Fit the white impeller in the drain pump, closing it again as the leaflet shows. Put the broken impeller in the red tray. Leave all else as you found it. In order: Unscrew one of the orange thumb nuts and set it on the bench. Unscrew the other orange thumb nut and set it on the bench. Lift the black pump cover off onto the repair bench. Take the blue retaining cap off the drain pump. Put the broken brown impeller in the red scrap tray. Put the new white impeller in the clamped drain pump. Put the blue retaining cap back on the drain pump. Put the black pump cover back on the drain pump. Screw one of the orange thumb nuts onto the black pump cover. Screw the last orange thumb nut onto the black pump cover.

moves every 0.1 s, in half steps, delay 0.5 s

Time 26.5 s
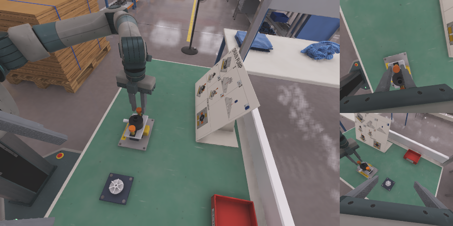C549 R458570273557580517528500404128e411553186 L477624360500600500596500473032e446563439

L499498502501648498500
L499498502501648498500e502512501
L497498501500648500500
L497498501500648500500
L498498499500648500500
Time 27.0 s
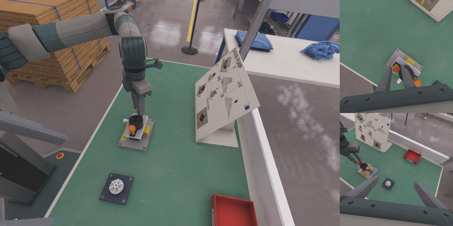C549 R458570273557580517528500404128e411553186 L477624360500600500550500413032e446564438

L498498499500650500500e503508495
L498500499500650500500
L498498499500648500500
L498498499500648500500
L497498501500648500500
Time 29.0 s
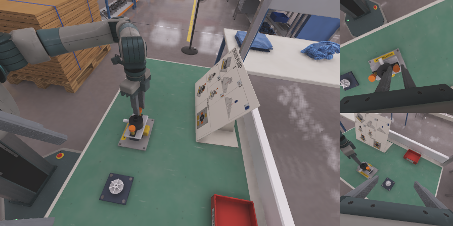C549 R458570273557580517528500404128e411553186 L477624360500600500547500588032e448573438

L497498501500500500488
hold
hold
hold
L497498501500500500493
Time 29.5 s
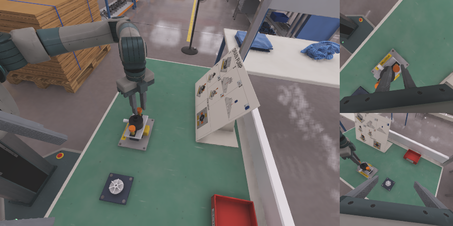C549 R458570273557580517528500404128e411553186 L477624360500600500572500570032e448573438

L497498501500500500504
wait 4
L497498501500466500500
L497498501500432500500
L497498501500394500500
L497498501500372500500
L497498501500360500500
L497498501500354500500e500492500
L497498501500352500500
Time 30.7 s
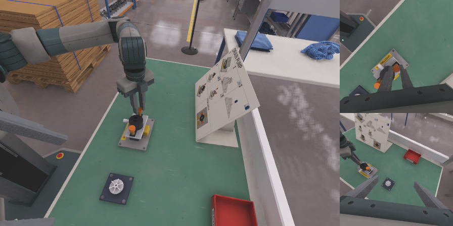C549 R458570273557580517528500404128e411553186 L477624360500600500566500576024e448573438

L497498501500352500500
L498498499500352500500e499490502
L498498499500352500500
L498498499500352500500
L498498499500350500500
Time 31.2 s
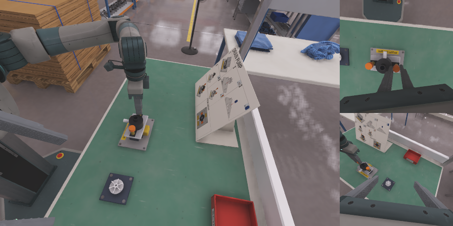C549 R458570273557580517528500404128e411553186 L477623360500600500480500598024e448572438

L498498499500350500500
L498498499500350500500e499490502
L498498499500352500500
L499498497501352498500
L501498498501352498500
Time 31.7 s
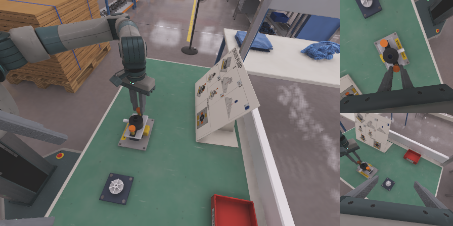C549 R457570273557580517528500404128e411553186 L477623360500600500405500533024e447570438

L501498498500352500500e499486497
L501498498499352497500
L501498498499350497500
L500498500501350498500
L500498500501350498500
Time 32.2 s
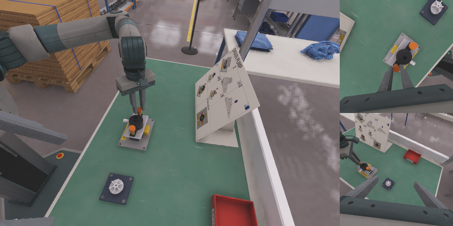C549 R457570273557580517528500404128e411553186 L477623360500600500425500434024e447568438

L500498500501352498500e499484497
L500498500501354498500
L502498501501366498500
L502498501500382500500
L500498500500416500500
